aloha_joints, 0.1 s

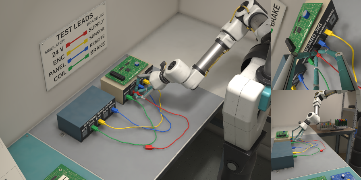R joints 69 55 -122 109 -2 -49 -71, 601 -240 50, 69 2 -73, -73 1 -69, 10, tips 0 -1 197, 13 9 200, -13 10 200. Torso joints 472. Base. Camera -284 1001 1407, 44 -61 -66, -81 -59 1
[1.211, 0.965, -2.126, 1.911, -0.034, -0.864, -1.239, 0.06, 0.000, -0.001, 0.197, 0.013, 0.009, 0.200, -0.013, 0.010, 0.200, 0.472, 0.000, 0.000, 0.000]

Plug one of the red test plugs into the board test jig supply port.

[1.212, 0.963, -2.125, 1.907, -0.035, -0.863, -1.236, 0.07, 0.000, -0.004, 0.197, 0.014, 0.009, 0.199, -0.014, 0.011, 0.199, 0.471, 0.000, 0.000, 0.000]
